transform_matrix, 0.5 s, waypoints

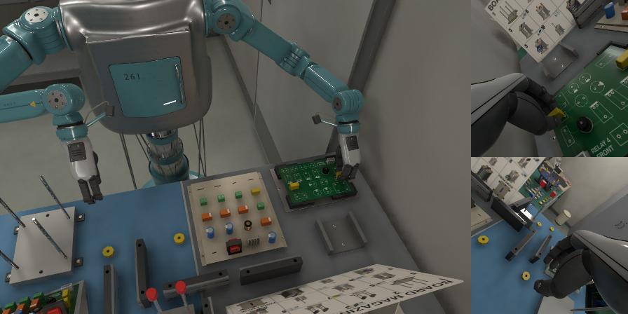R 445 -157 198, 0 0 -100, 100 0 0, 34, tips 15 23 124, 21 71 125, 4 71 125. L 428 529 40, 0 0 -100, -100 0 0, 7, tips 15 -35 124, 24 -58 125, 7 -57 125. Base. Camera 1000 47 892, -63 16 -76, 23 97 1
right matrix: -0.005 1.000 0.000 0.445 1.000 0.005 0.002 -0.157 0.002 0.000 -1.000 0.198; gripper: 0.034; thumb: 0.015 0.023 0.124; index: 0.021 0.071 0.125; middle: 0.004 0.071 0.125
left matrix: 0.001 -1.000 -0.002 0.428 -1.000 -0.001 -0.002 0.529 0.002 0.002 -1.000 0.040; gripper: 0.007; thumb: 0.015 -0.035 0.124; index: 0.024 -0.058 0.125; middle: 0.007 -0.057 0.125
base: 0.000 0.000 0.000

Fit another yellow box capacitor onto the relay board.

right thumb: 0.016 0.022 0.125; middle: 0.004 0.071 0.126
left matrix: -0.042 -0.999 -0.003 0.428 -0.999 0.042 -0.002 0.529 0.002 0.002 -1.000 0.030; gripper: 0.000; thumb: 0.016 -0.047 0.120; index: 0.023 -0.053 0.123; middle: 0.006 -0.051 0.122
